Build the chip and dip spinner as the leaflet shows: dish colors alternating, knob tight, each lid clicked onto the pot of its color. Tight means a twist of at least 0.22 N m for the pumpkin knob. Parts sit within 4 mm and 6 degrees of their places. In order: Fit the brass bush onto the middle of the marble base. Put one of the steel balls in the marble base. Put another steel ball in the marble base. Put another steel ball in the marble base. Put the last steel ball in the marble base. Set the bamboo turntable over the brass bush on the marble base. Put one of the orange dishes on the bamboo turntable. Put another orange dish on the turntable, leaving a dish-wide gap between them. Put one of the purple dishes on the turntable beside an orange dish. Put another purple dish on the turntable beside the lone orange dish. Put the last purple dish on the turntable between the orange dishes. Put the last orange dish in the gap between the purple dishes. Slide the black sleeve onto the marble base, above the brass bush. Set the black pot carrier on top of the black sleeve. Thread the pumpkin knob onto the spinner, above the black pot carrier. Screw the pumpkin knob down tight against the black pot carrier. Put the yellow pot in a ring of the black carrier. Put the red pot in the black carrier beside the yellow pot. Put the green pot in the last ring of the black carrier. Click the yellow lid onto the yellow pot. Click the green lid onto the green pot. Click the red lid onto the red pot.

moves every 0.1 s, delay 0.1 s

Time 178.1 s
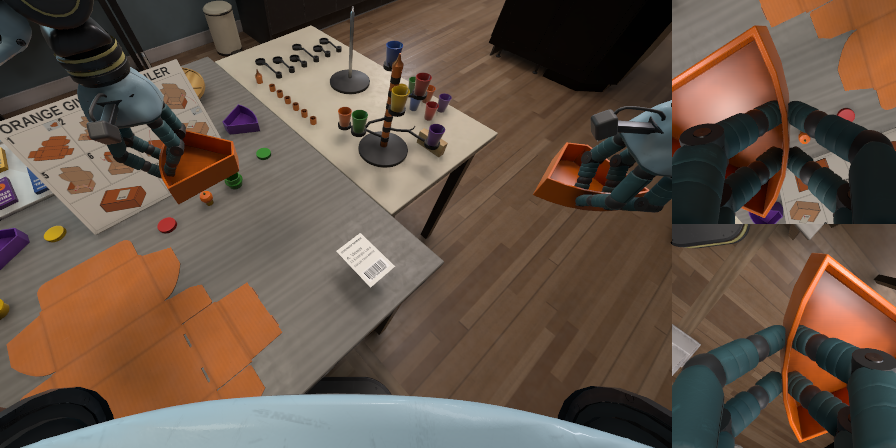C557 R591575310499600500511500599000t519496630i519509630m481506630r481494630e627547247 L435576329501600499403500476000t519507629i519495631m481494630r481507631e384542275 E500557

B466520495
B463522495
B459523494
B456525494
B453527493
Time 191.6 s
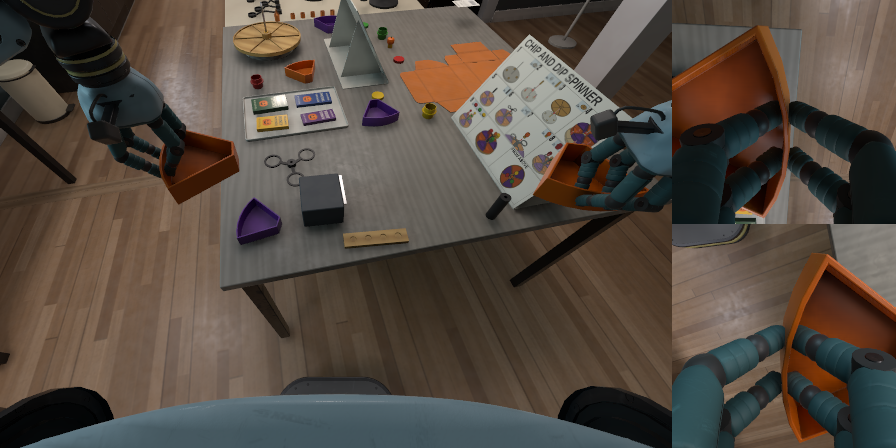C557 R591575311500600501511499599000t519496630i519509630m481506630r481494630e628547248 L436576330501600499403501476000t519508630i519495631m481494630r481507631e385542276 E500557

hold
hold
hold
hold
hold
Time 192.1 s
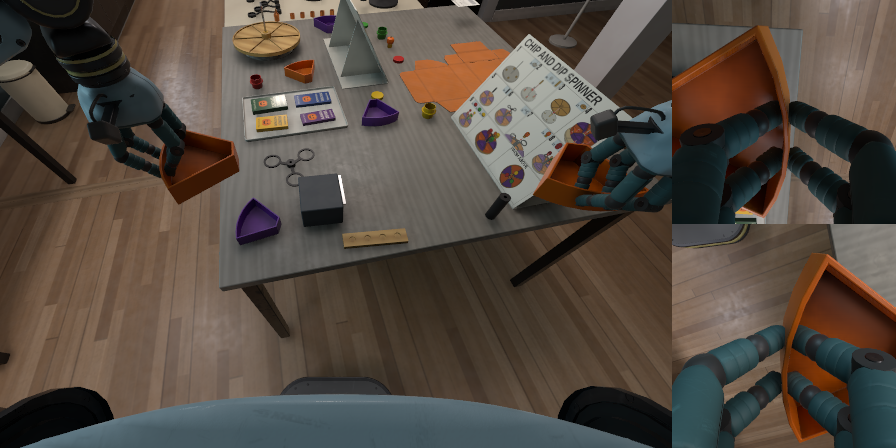C557 R591575311499600501511500599000t519496630i519509630m481506630r481494630e627547248 L435576330501600499403501476000t519508630i519495631m481494630r481507631e385542276 E500557

hold
B500502499
B500506497
B499512495
B499519492
B499526489
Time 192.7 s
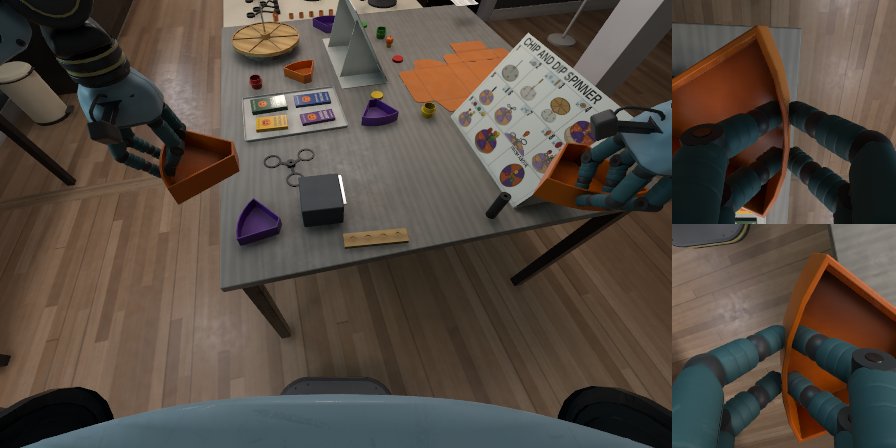C557 R591576311499600500511500599000t519496630i519509630m481506630r481494630e626547248 L435576330501600499403500476000t519508630i519495631m481494630r481507631e384542276 E500557

B499532486
Rt499526483i501459463m501457453r501538469 B499538484
B499544481
B498549479
B498554476
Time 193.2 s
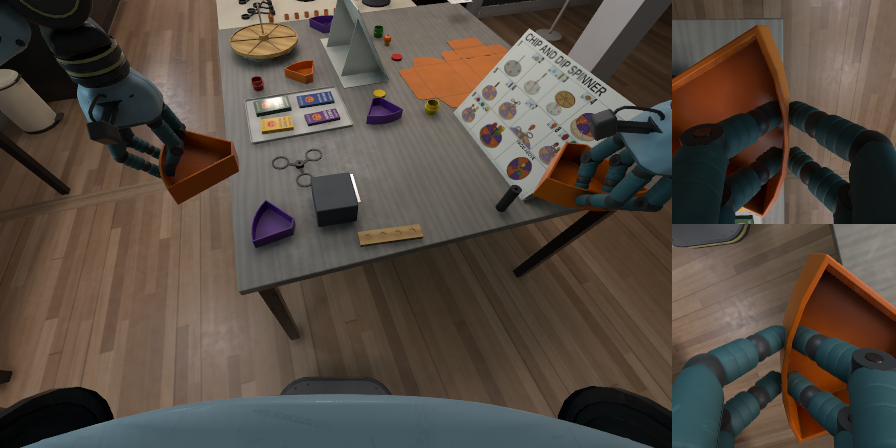C557 R591575311499600501511500599000t518496630i519509630m481506630r481494630e626547248 L435576330501600499403501476000t519508630i519495631m481494630r481507631e384542276 E500557

B498558475
B499562473
B499566472
B499569470
B498571469
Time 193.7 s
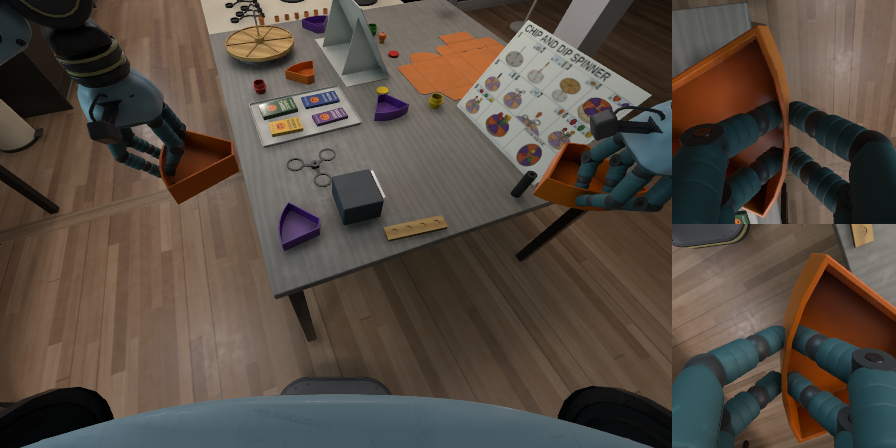C557 R591575311499600501511499599000t518496630i519509630m481506630r481493630e627547248 L435576330501600499403501476000t519508630i519495631m481494630r481507631e384542276 E500557

B498573468
B498574468
B499575467
B499575467
B499575467
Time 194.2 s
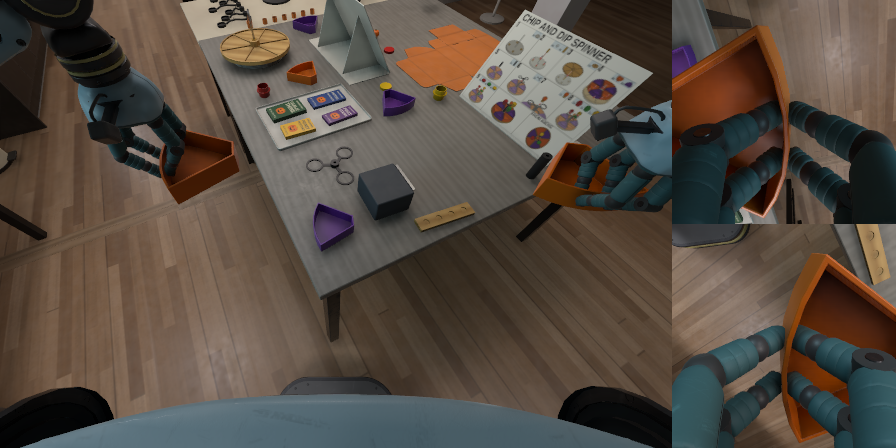C557 R591575311499600501511499599000t518496630i519509630m481506630r481493630e627547249 L435576330501600499403501476000t519508630i519495631m481494630r481507631e385542276 E500557

B498574468
B498573469
B498570470
B498567471
B499564472
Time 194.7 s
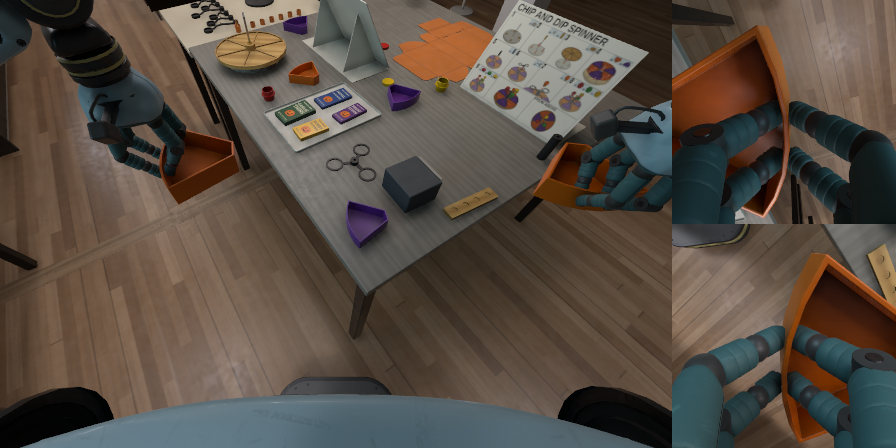C557 R591575311500600501511499599000t518496630i519509630m481506630r481493630e627547248 L435576330501600499403501476000t519508630i519495631m481494630r481507631e385542276 E500557

B499561473
B499557475
B498552478
B498546480
B498540482
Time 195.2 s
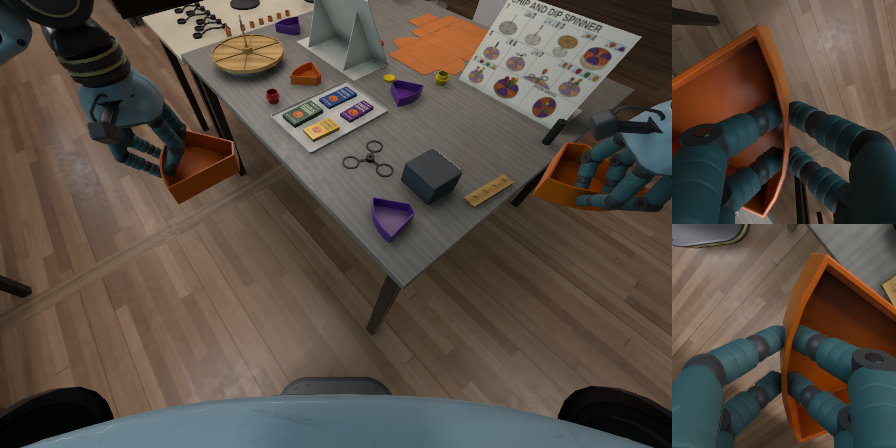C557 R591575311500600500511500599000t518496630i519509630m481506630r481493630e628547248 L436576330501600499403501476000t519508630i519495631m481494630r481507631e385542276 E500557

B499535485
B499529488
B499523490
B499517492
B500510496
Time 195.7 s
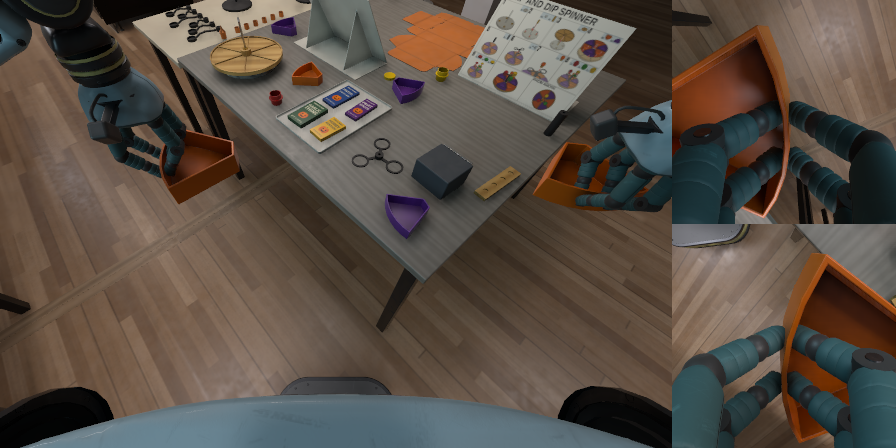C557 R591575311500600500511500599000t518496630i519509630m481506630r481493630e628547248 L436576330501600499403501476000t519508630i519495631m481494630r481507631e385542276 E500557

Li500542461m500541459r500458460
B503501500
B506503499
B511505499
B515508499
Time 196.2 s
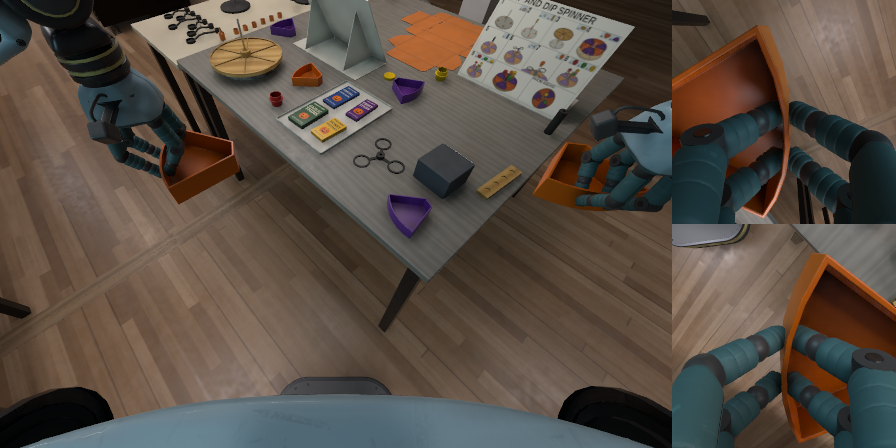C557 R591575311499600501511499599000t518496630i519509630m481506630r481493630e626547249 L435576330501600499403501476000t519508630i519495631m481494630r481507630e384542277 E500557

B519510498
B523512498
B527513498
B531515498
B535517497
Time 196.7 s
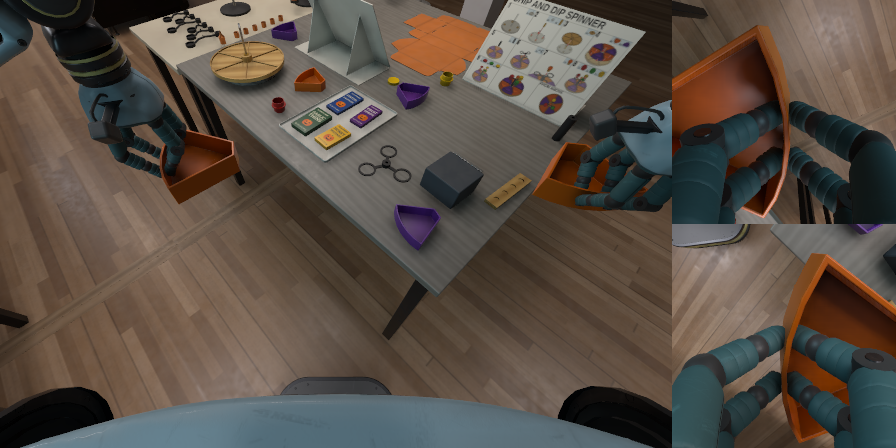C557 R591575311499600501511499599000t518496630i519509630m481506630r481493630e627547249 L435576330501600499403501476000t519508630i519495631m481494630r481507630e385542276 E500557

B539518496
B542520496
B545522496
B548524496
B551525496
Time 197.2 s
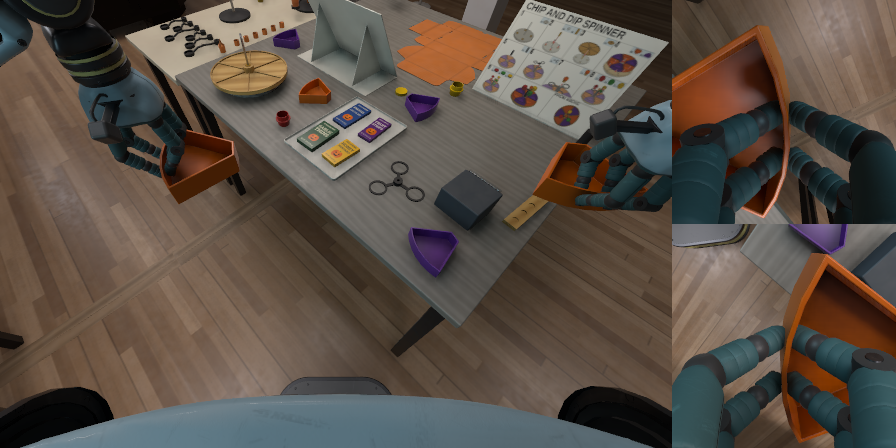C557 R591575311499600501511500599000t518496630i519509630m481506630r481493630e627547248 L435576330501600499403501476000t519508630i519495631m481494630r481507630e384542276 E500557

B554526496
B557527495
B559528495
B560529495
B562530495
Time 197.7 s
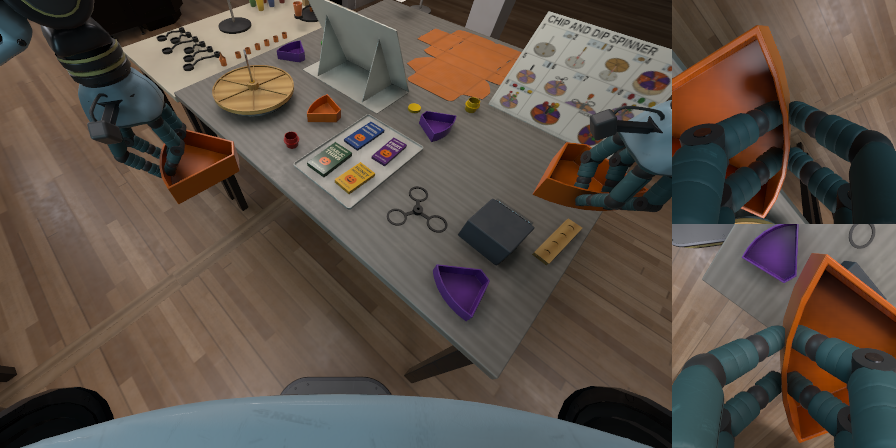C557 R591575311499600501511500599000t518496630i519509630m481506630r481493630e627547248 L435576330501600499403501476000t519508630i519495631m481494630r481507630e385542276 E500557

B563530495
B565531495
B565532494
B566532494
B566532494
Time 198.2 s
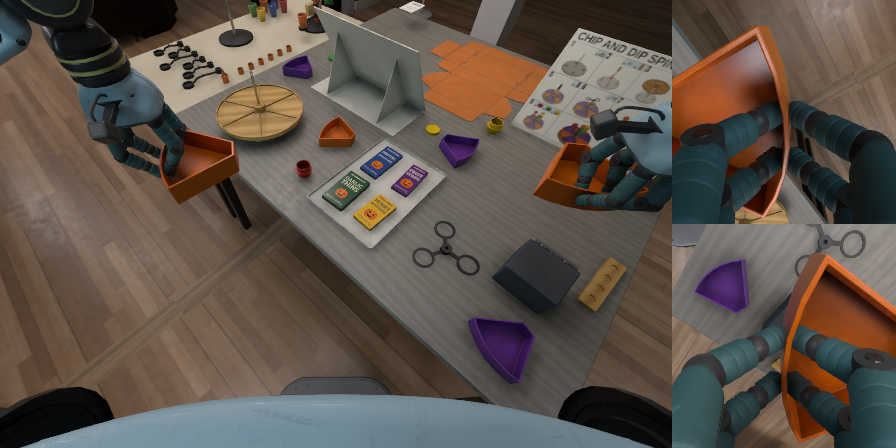C557 R591575311499600501511500599000t518496630i519509630m481506630r481493630e627547248 L435576330501600499403501476000t519508630i519495631m481494630r481507630e385542276 E500557

B567532495
B567532494
B566532495
B565532495
B564531495
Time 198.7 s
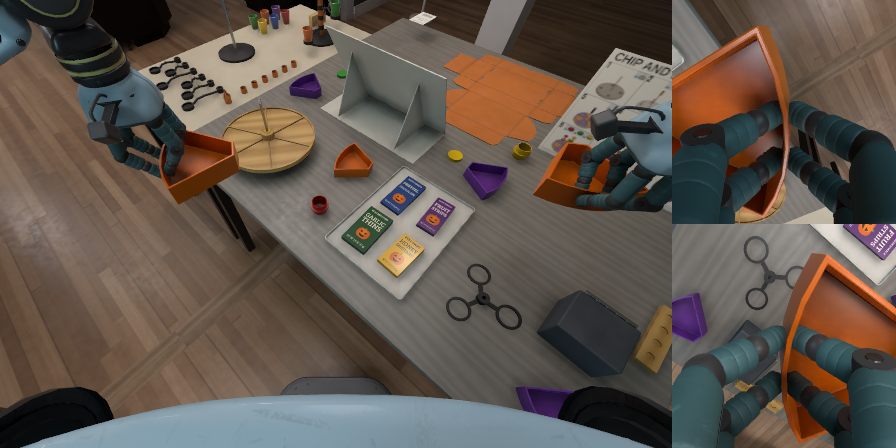C557 R591575311499600500511500599000t518496630i519509630m481506630r481493630e627547248 L435576330501600499403501476000t519508630i519495631m481494630r481507630e385542276 E500557

B563530494
B561529494
B559528495
B557528496
B555527496
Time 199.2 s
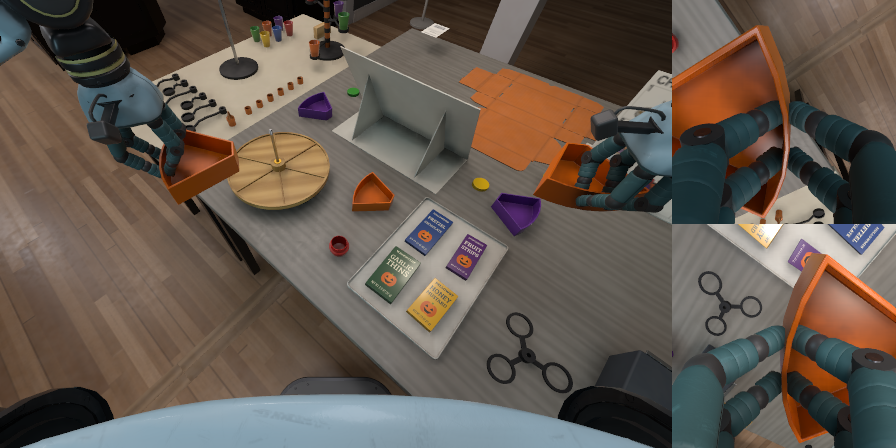C557 R591575311499600500511500599000t518496630i519509630m481506630r481493630e627547248 L435576329501600499403501476000t519508630i519495631m481494630r481507630e385542275 E500557

B552525495
B549524496
Rt500526483i501459464m500457452 B547523496
B544521496
B540519496
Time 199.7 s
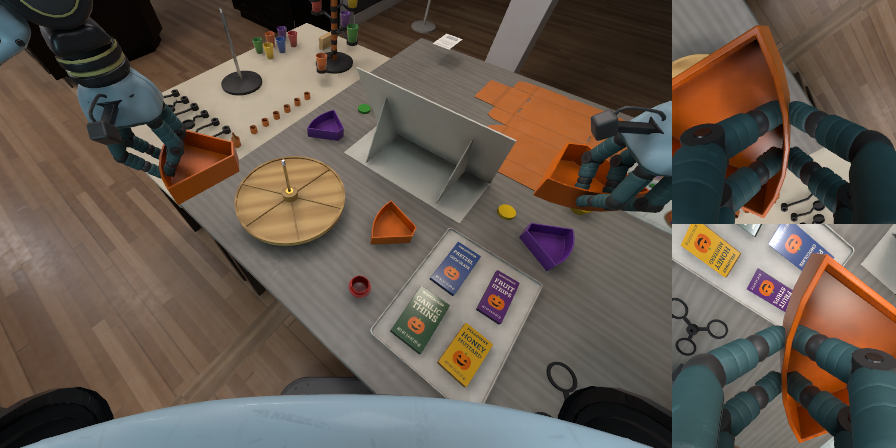C557 R591575311499600500511500599000t518496630i519509630m481506630r481493630e627547248 L435576329501600499403501476000t519508630i519495631m481494630r481507630e385542275 E500557

B536518497
B533516498
B529514498
B525512498
B521510498
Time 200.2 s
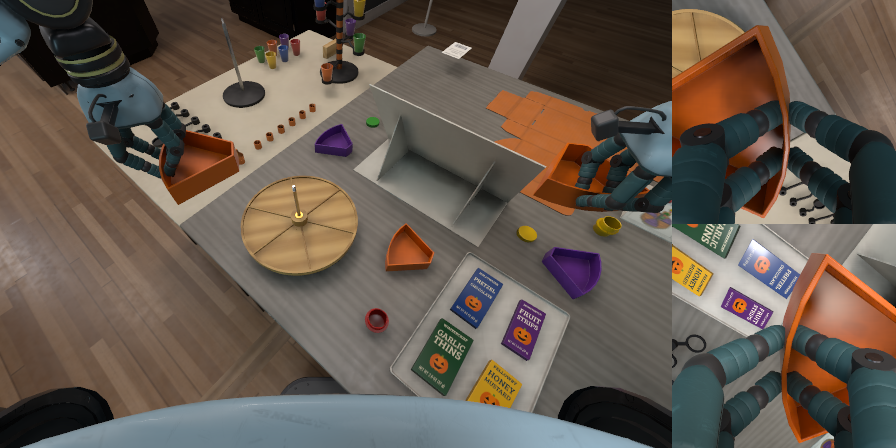C557 R591575310500600500511500599000t519496630i519509630m481506630r481493630e627547247 L435576329501600499403501476000t519508630i519495631m481494630r481507630e385542275 E500557

B517508498
B513506499
B508504499
B504502500
hold
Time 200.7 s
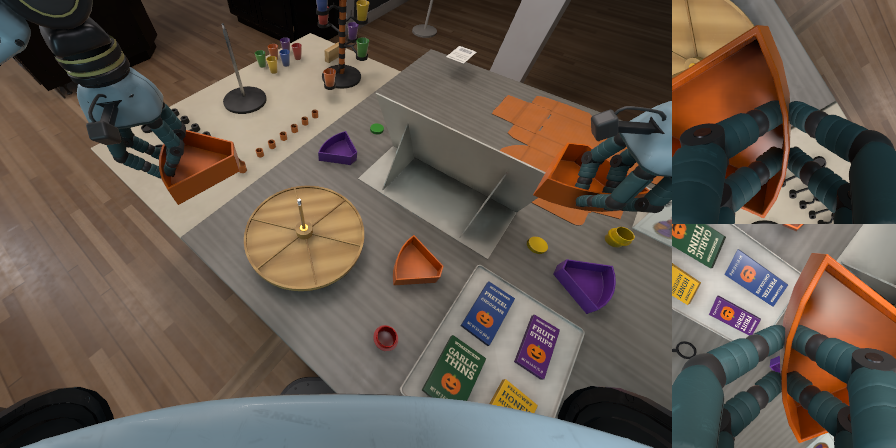C557 R591575310499600500511500599000t519496630i519509630m481506630r481493630e627547247 L435576329501600499403501476000t519508630i519495631m481494630r481507630e385542275 E500557

hold
hold
hold
L502513501
L506527502501500499500
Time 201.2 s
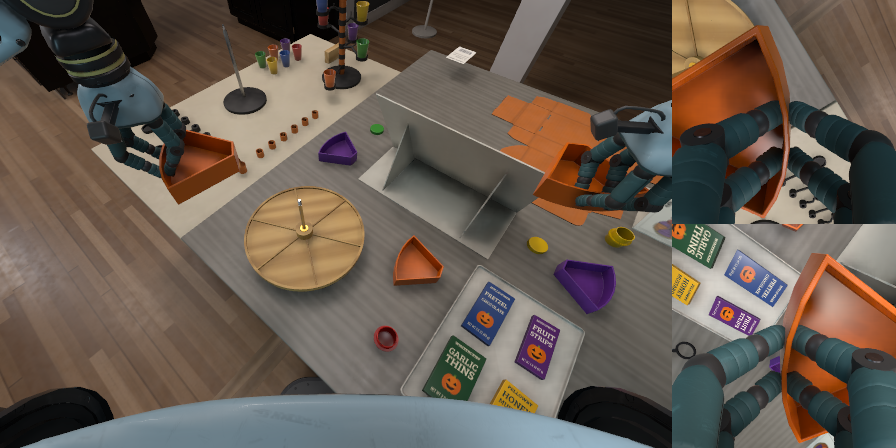C557 R591575311499600501511500599000t519496630i519509630m481506630r481493630e627547248 L435576330501600499403501476000t519508630i519495631m481494630r481507630e385542276 E500557

L510545504
L513557505502500499500
L515566506502501499500
L517571506502501498500
L517573506502501498500e507523508
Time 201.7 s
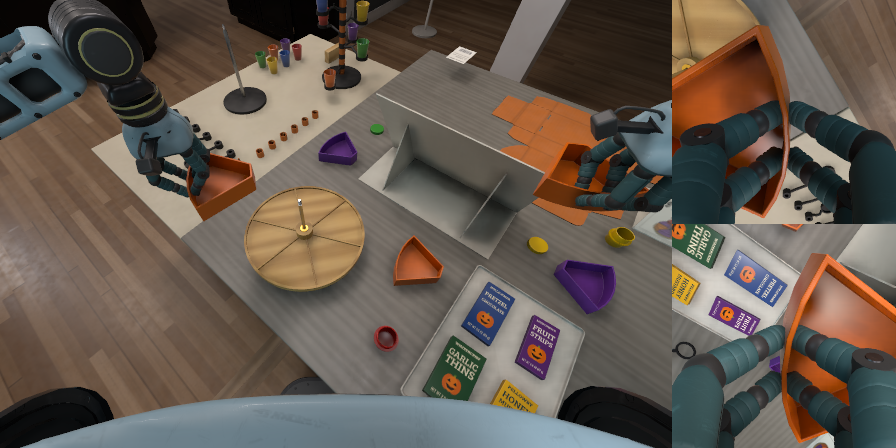C557 R591575311499600501511500599000t519496630i519509630m481506630r481493630e627547248 L439593332501600500403501476000t519508630i519495631m481494630r481507630e385547277 E500557

L517573506e509521510
L516570506502500498500
L514565505
L509555503
L505543501502501499500
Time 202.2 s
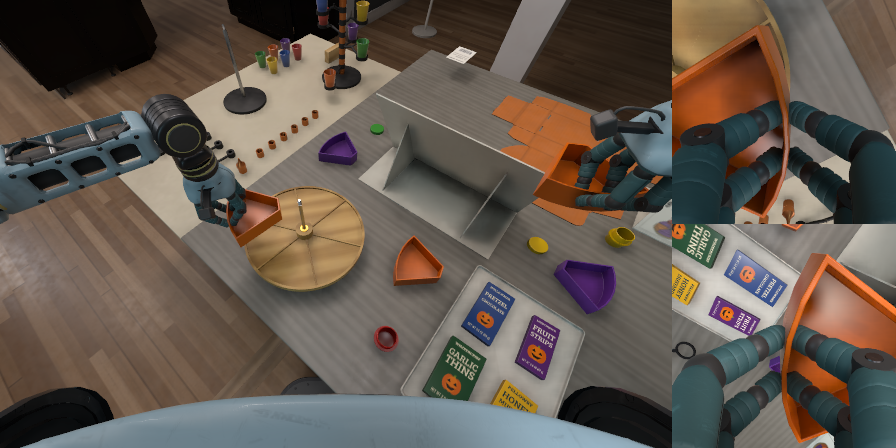C557 R591575311499600501511500599000t519496630i519509630m481506630r481493630e627547248 L446621335503600501403504477000t519508630i519495631m481494630r481507630e389556281 E500557

L502527500
L500513499
hold
hold
hold
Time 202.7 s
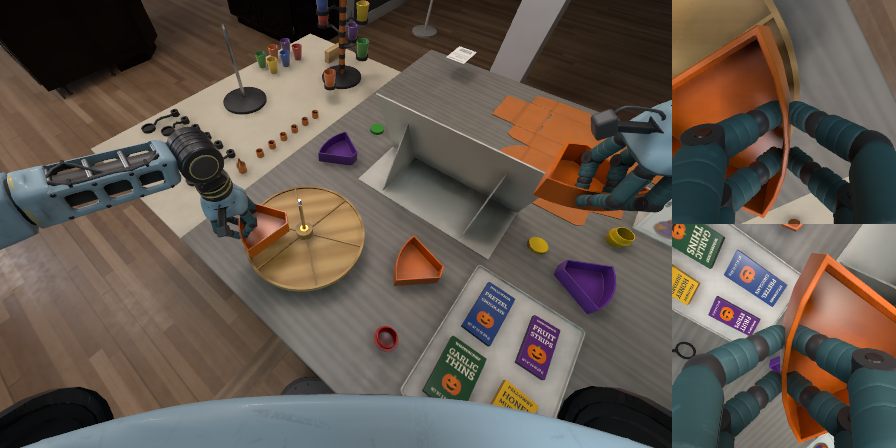C557 R591575311499600501511500599000t519496630i519509630m481506630r481493630e627547248 L447633335504600503403504478000t519508630i519495631m481494630r481507630e391561282 E500557

hold
hold
L499499498
L498499498
hold
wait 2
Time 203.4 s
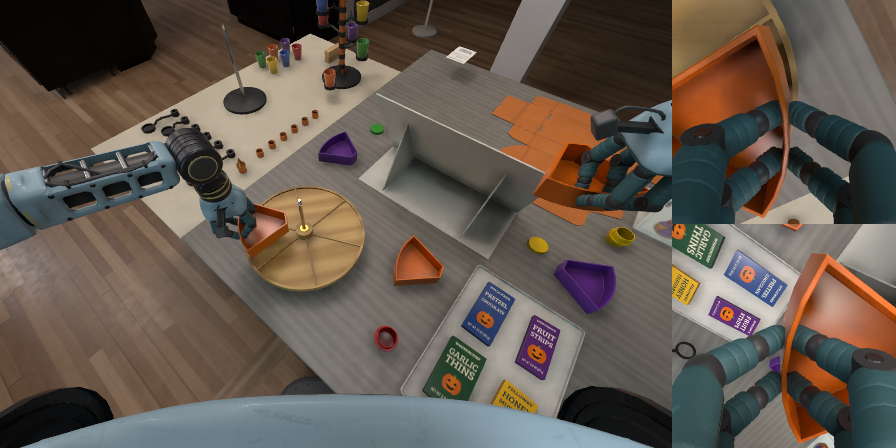C557 R591575311499600501511500599000t519496630i519509630m481506630r481493630e627547248 L447633335504600503403505478000t519508630i519495631m481494630r481507630e390561282 E500557

L500502498499498499500
L501506497498497498500
L501514497498497498500
L500521497
L499525498
L499525499
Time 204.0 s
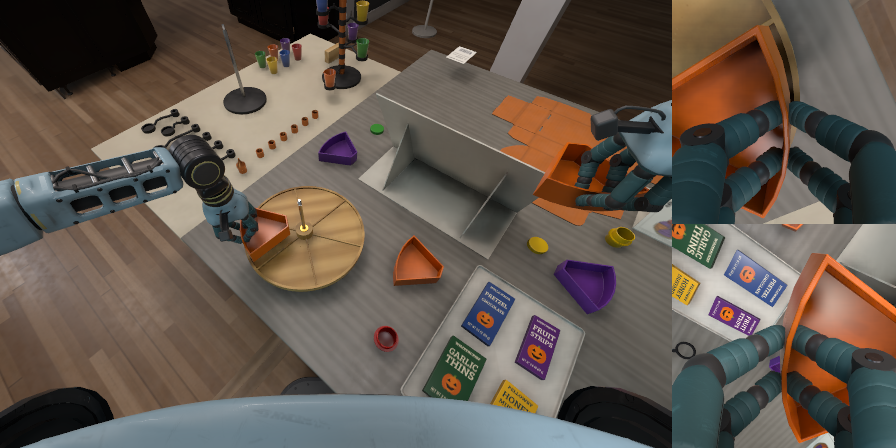C557 R591575311499600501511500599000t519496630i519509630m481506630r481493630e627547248 L447637335506600501403506475000t519508630i519495631m481494630r481507630e391562282 E500557

L500520499
L500514499
hold
Lm500541458
hold
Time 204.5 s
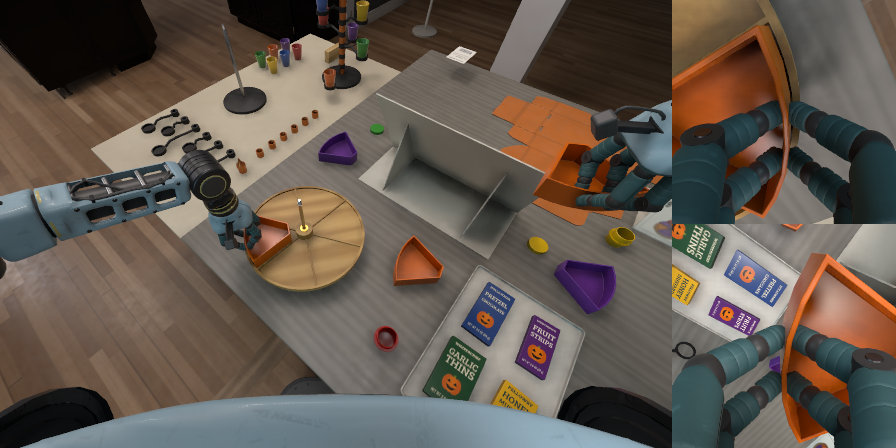C557 R591575311499600501511500599000t519496630i519509630m481506630r481493630e627547248 L447644334506600501403506475000t519508630i519495631m481494630r481507630e392565282 E500557

hold
L499500499t500481490i500534474m500535471r500465473
Lt500493497i500513493m500514492r500486493
Lt500501500i500499500m500499500r500501500
Lt500503500i500497500m500497500r500503500
Lt500505500i500495500m500496500r500505500
L500500499t500508501i500490500m500492500r500508500
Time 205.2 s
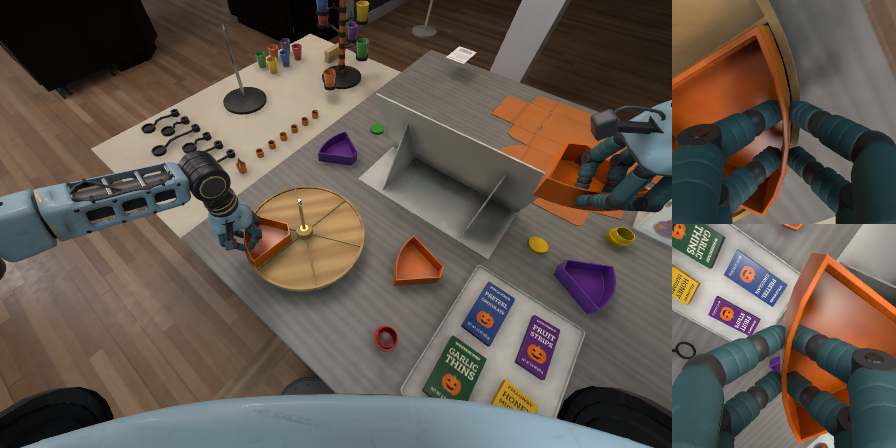C557 R591575311499600501511500599000t519496630i519509630m481506630r481493630e627547248 L447644334506600501403506475002t519510630i519492631m481491631r481510631e392565282 E500557

Lm500492500
Lt500503501i500494500m500494500r500504500
R497500499 L500497499i500498500m500498500
R486507499501496500500 L500487499t500499500
R472516500501491500500 L499473499
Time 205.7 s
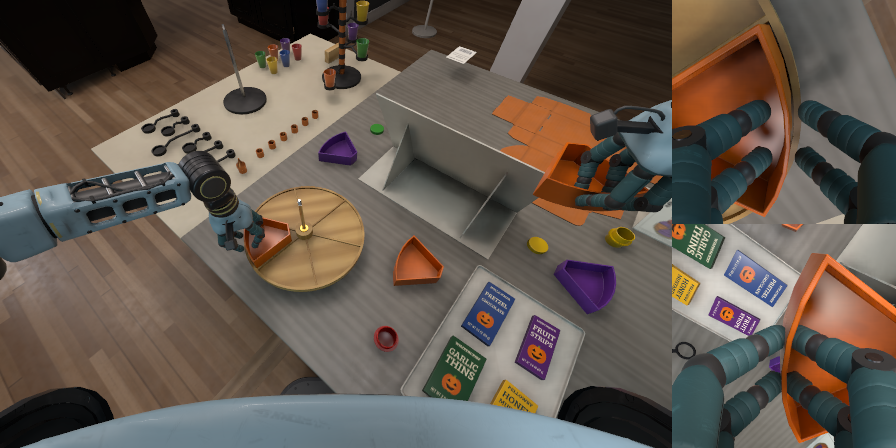C557 R591575311499600501511500599000t519496630i519509630m481506630r481493630e627547248 L447644334506600501403506475017t519517631i519484631m481484631r481516631e392566282 E500557

R455526502501486500500 L496457498501501500500e492481497
R442533503501482500500 L492445496501505501500
R433538503501479500500 L482437492504513502500
R429540503502478500500 L472432488506521503500
R427541503502477501500 L464429484509527503500
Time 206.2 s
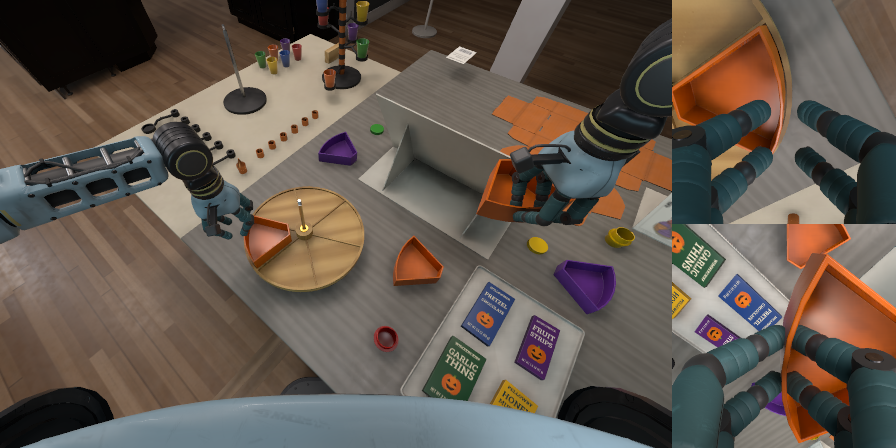C557 R572587312500600501490499599000t519496630i519509630m481506630r481493630e624551257 L444626333505600504402505482016t519516631i519484631m481484631r481516631e388559280 E500557

R426541502502477501500 L460428482509530503500
R427542503502477501500 L458428481510531502500
R427542503502477501500e459530547 L458429481510531501500
R427542504502477501500e455527544 L460431482509530500500
R427542503503477501500 L462435483509529500500
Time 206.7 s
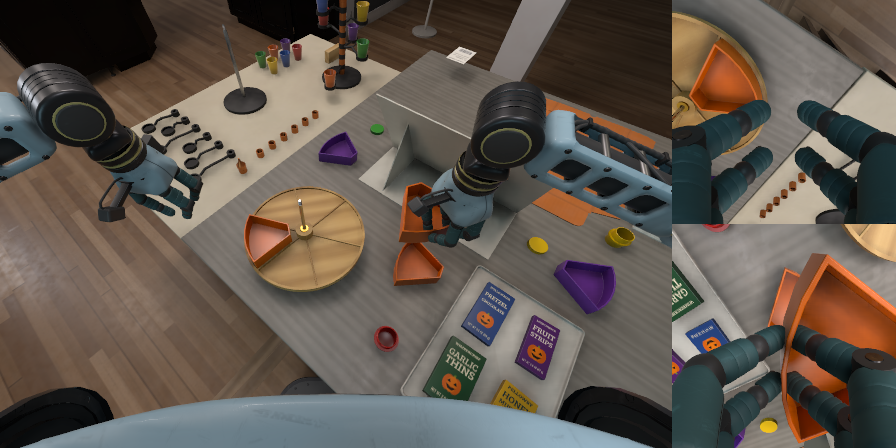C557 R543604314499600502460498592000t519496630i519509630m481506630r481493630e612563278 L429598327506599516403503522016t519516631i519484631m481484631r481516631e377549262 E500557

R427542503503477502500 L468444485507525499500
R429542503503477502500 L475456488506519499500
R431542503502478502500 L484472492504512499500
R438541503502480502500
R455539502502485501500 L498494498
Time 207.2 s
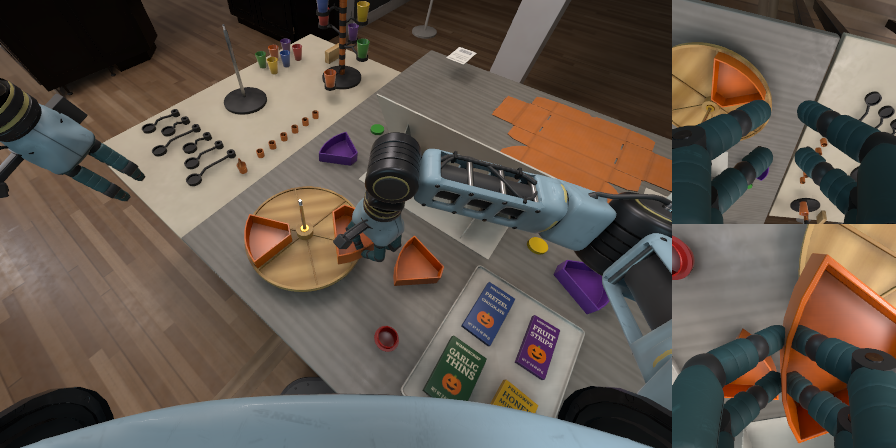C557 R515621317497600504434496575000t519496630i519509630m481506630r481493630e592573292 L418579323513597522413501549016t519516631i519484631m481484631r481516631e374546247 E500557

R473536500
R489525499501495501500
R497514499501498501500
hold
Rt499526483i501459465r501538470
